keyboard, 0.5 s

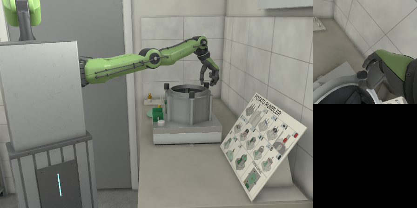R 264 346 1474, -18 98 -12, 91 21 36, 43, tips 14 18 124, 24 76 125, 7 75 125, -10 40 65. Base. Camera 1360, -1 30 95, 100 2 0

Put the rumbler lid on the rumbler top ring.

> r18 s1 x1
